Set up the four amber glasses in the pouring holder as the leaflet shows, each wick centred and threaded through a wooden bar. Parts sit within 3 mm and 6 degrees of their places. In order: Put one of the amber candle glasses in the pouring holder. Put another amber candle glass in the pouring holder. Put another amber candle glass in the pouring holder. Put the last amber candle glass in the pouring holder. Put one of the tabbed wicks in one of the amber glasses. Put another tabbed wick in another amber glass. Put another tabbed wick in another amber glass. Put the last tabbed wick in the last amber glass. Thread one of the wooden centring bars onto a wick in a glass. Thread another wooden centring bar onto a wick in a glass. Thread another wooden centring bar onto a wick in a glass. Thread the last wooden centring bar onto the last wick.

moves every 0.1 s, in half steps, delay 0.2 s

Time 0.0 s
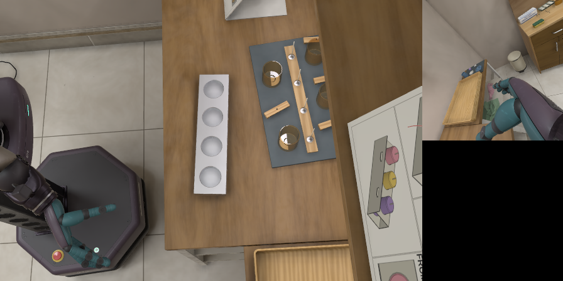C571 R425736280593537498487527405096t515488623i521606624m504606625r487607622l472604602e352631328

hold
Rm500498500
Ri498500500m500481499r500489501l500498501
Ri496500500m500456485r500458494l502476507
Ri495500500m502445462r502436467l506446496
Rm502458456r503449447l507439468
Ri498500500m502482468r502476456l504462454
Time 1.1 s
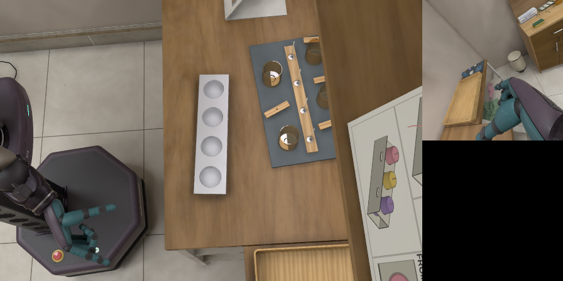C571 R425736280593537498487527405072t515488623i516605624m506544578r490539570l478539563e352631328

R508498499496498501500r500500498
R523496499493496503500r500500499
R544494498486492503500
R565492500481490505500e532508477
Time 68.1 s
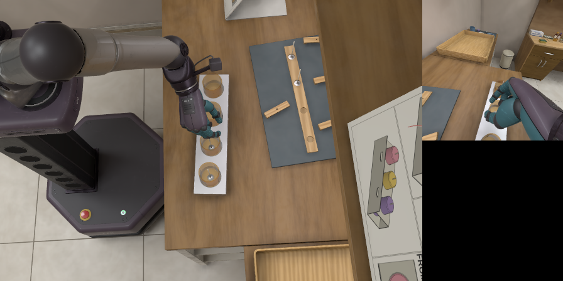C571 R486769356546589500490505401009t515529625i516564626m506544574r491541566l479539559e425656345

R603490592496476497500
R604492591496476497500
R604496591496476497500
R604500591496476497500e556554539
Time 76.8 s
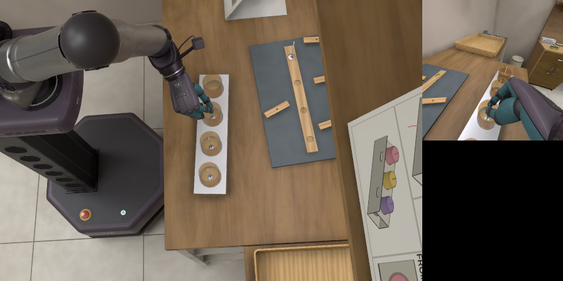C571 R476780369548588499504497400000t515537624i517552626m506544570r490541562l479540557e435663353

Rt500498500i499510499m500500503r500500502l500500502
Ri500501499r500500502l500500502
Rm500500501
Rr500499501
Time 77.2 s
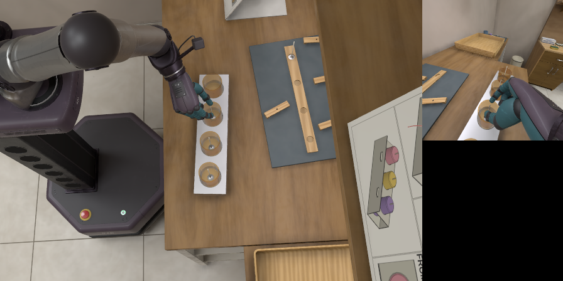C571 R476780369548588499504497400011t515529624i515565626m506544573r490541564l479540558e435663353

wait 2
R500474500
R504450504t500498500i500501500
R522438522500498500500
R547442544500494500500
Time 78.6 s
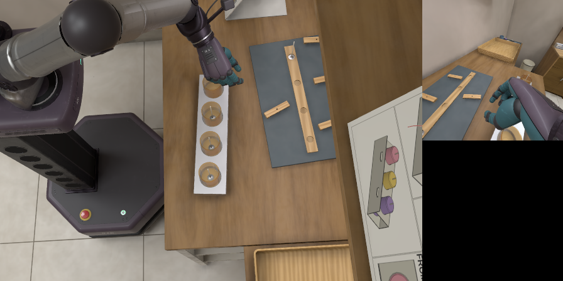C571 R499767390547588506517498402010t515529624i515564625m507544574r490540566l478540559e436662360

R609508595502480499500
R602512587502482499500
R584518569
R563520549502492499500
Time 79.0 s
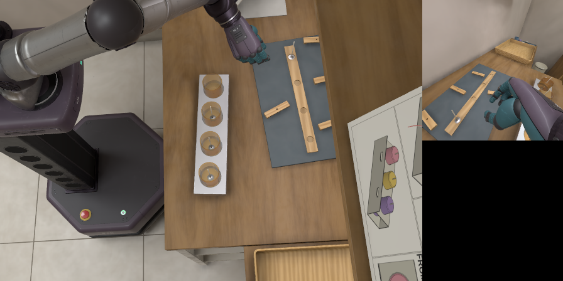C571 R519768407545589513529499404010t515529624i515564625m507544574r490540566l478540559e445673369

R539516528
hold
hold
R500500500
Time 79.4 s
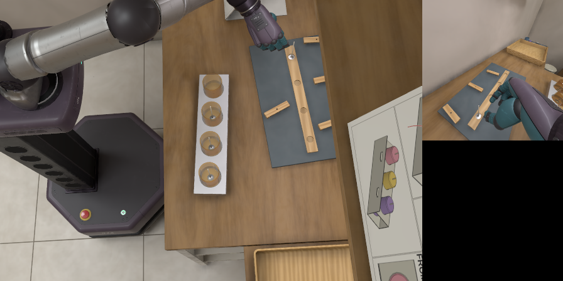C571 R529770415544589515533500406010t515529624i515564625m507544574r490540566l478540559e448679374

hold
hold
R508514498
R519530497t500505500i500496500
R527544500
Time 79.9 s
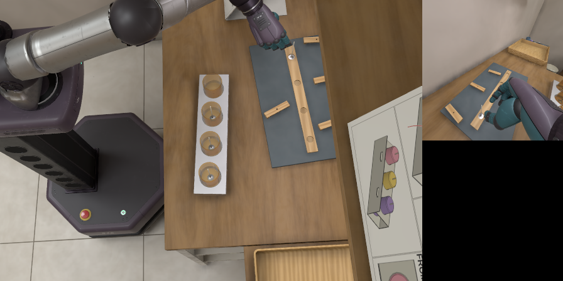C571 R530771416544588516534500406010t515529624i515564625m507544574r490540566l478540559e449680374

R527548500i500496500
R522540500i500497499m500500499r500500499l500500499
R516532501t500499500i500499500m500500501r500500501l500499500
Rt500502499i500498499m500500499r500500499l501500499
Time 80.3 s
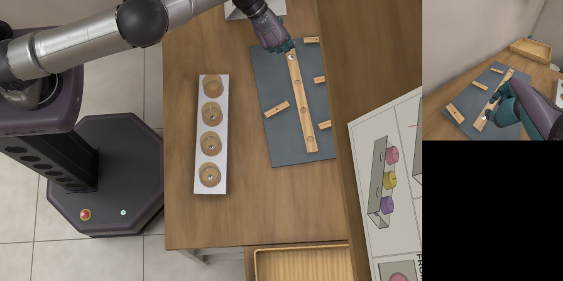C571 R533777416544588516534500406004t515533624i515561625m507544574r490540566l478540559e451685376

Rm500500498r500500498l501500499
Rl501501498
Rm500500498r500501498l500500498
hold
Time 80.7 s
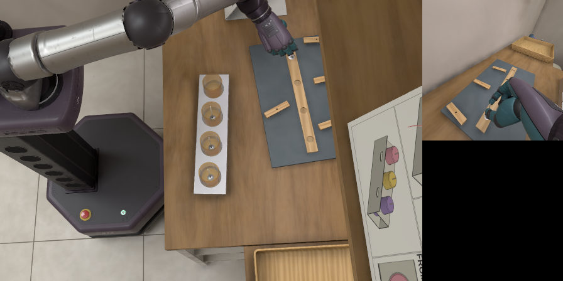C571 R536781417544588516534500406001t515535624i516558624m507544573r490540565l479539559e452689377

Rm500500499
Rt500501501i500499501m500500503r500499503l500500503
Rr500499503
Rt499502501i500498501
Rt499504500i500496500
Rt500504500i501496500
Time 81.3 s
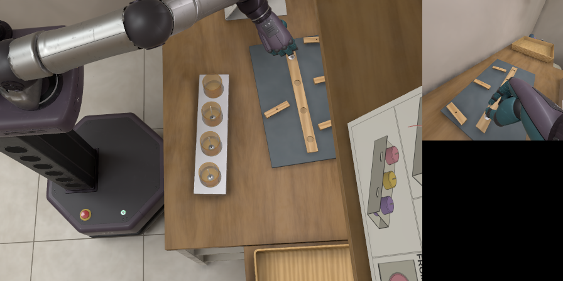C571 R536781417544588516534500406000t515536624i516557625m507544574r490540566l479539559e452689378

Rt500505500i500495500
Rt500501500i500497500
Rt500502499i500497499m500500499r500500499l500500499
Ri501497498m500500498r500501498l500500498
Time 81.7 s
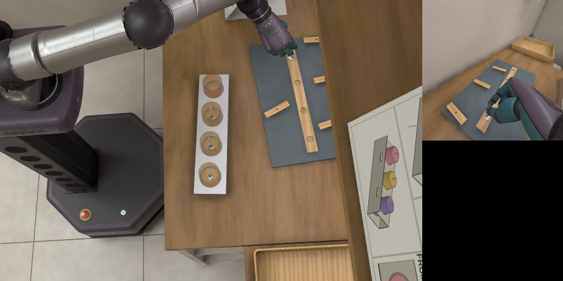C571 R536781416544588516534500406000t515539625i516554626m507544574r490540566l479539560e452689378

Rt501506499i501496499m500500497
Rr500501498l501500498
Rr500500498
hold
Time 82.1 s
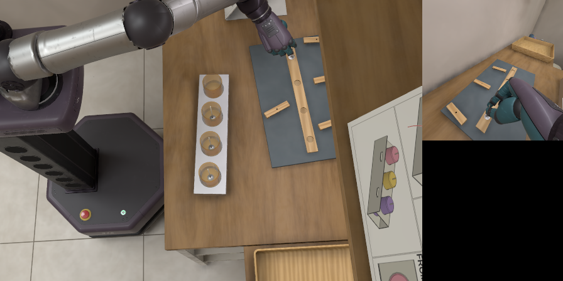C571 R536781416544588516534500406000t515538625i517551626m507544572r490541564l478540558e452689378

R499496498
R494480496
R486460494
R461442481502502499500e482452469
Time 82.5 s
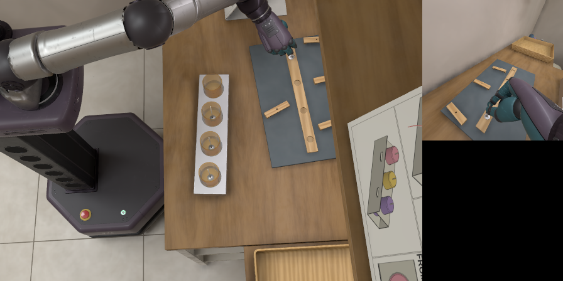C571 R536781416544588516534500406000t515539625i517552626m507544571r490541563l479539557e452689378

R434436471
R407440458500504500500
R391446452500506500500
R382454448500508500500
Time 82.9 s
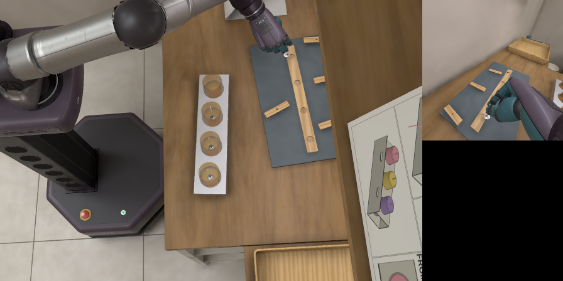C571 R530773414545588516533500406000t515539625i517552626m507544571r490541563l479539557e450682374

R378460445500508500500
R375464444498508501500
R373468443498508501500
R373472443499508503500
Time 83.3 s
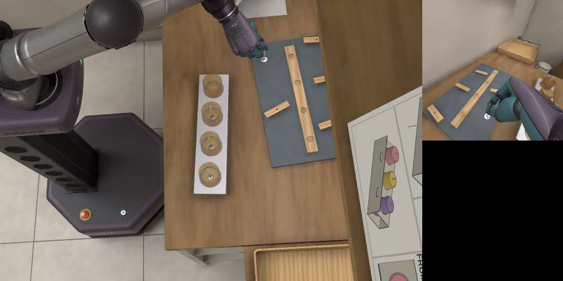C571 R512765406546588514530500405000t515539625i517552626m507544571r490541563l479539557e442669367

R374476443501508502500e436438467
R379484447e440446470
R387492450500506500500e448456477
R409504461
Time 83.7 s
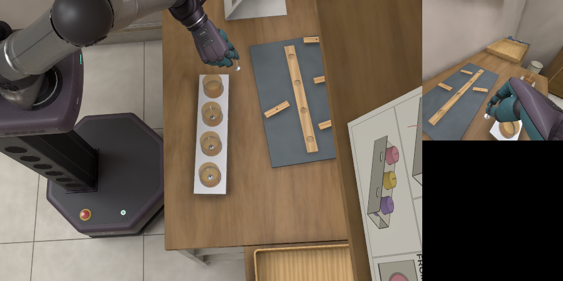C571 R492761398546588512526500403000t515539625i517552626m507544571r490541563l479539557e432657362

R434512471
R460512482
hold
hold
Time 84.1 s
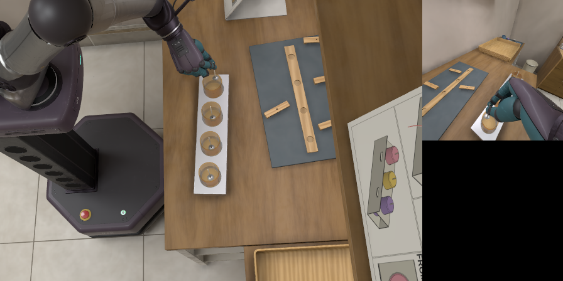C571 R479762392546588511524500403000t515539625i517552626m507544571r490541563l479539557e426652359

R496500497
hold
hold
hold
R497520499
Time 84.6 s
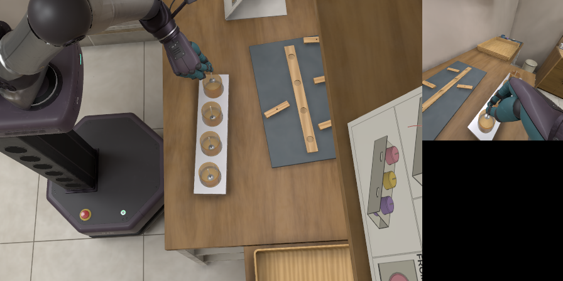C571 R477762391546588511524500403000t515539625i517552626m507544571r490541563l479539557e425651359

R496542500
R496562500
R497570499
R498568501
R497560499
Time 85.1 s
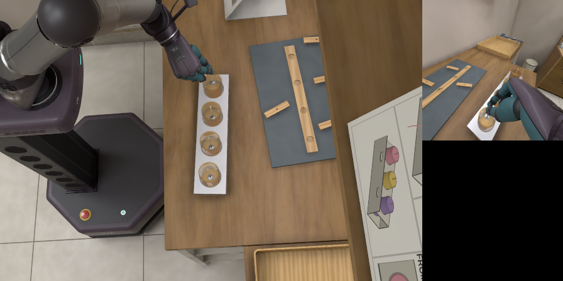C571 R477767391546588511524500403000t515539625i517552626m507544571r490541563l479539557e429655360

R497546499
R496532497
R497518499
R497510499
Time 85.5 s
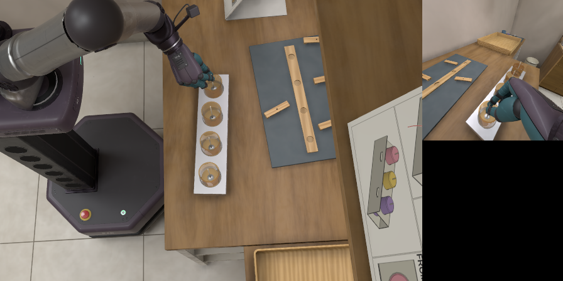C571 R477777392546588511524500403000t515539625i517552626m507544571r490541563l479539557e437662362

hold
hold
hold
hold
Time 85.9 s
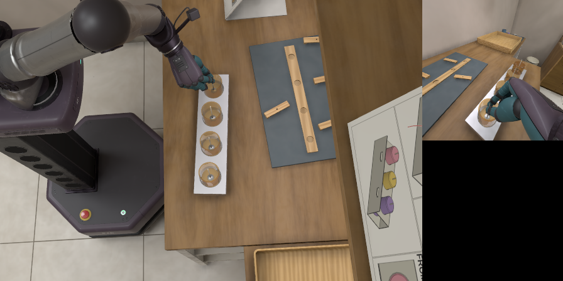C571 R477780392546588511524500403000t515539625i517552626m507544571r490541563l479539557e438664362

hold
hold
R499500498
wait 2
Rt501503499i500498499
Rt499500500i500501500
Rt500498500i500502500
Rt500496500i499508502
Rt500491499i498513500m500500501r500500501l500500501
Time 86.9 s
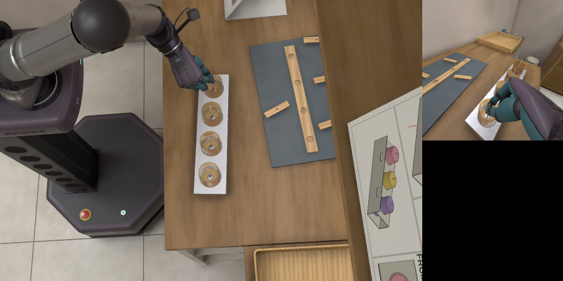C571 R477780391546588511524500403000t515538625i517551626m507544571r490541563l479539557e438664362

Rt500491499i498515499m500500502r500500502l500500502
Rt500495499i499507498
Rt500499500i500502500m500500502r500500502
Rt500502500l500500501
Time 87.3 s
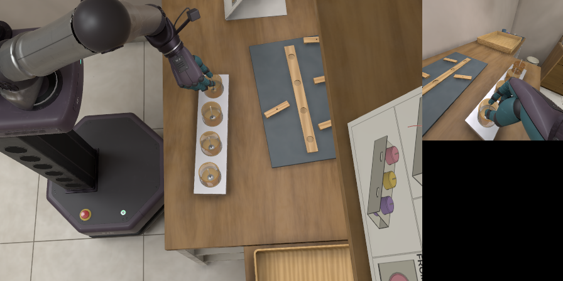C571 R477780391546588511524500403007t515531625i516561626m507544572r490541564l479539558e438664362

hold
Ri500499500
hold
hold
R497478499
